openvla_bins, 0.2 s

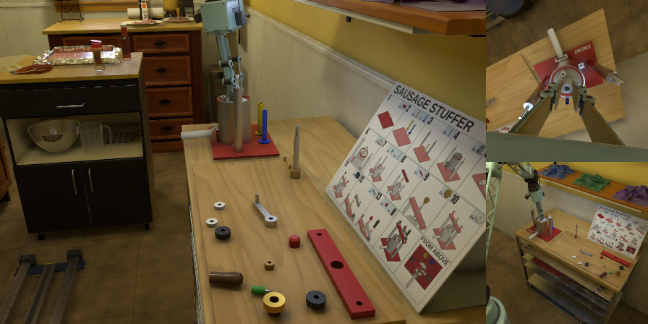R -26 -221 1300, 14 92 36, 37 -38 85, 27. Base. Camera 1378, -1 -91 -41

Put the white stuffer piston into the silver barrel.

128 138 132 128 128 128 0 128 128 128
